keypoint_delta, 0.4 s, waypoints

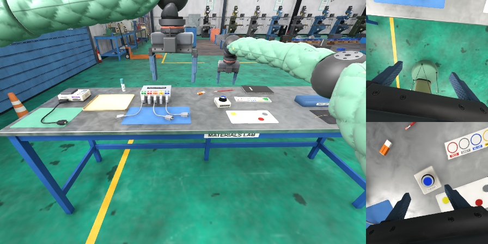R 254 310 920, 3 98 20, 99 0 -13, 80. L -28 149 488, 0 100 0, 99 0 -13, 110. Camera 472, 0 54 84, 100 0 0

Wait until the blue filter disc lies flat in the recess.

R500500500501501501501500501 L500501501500499500500499500
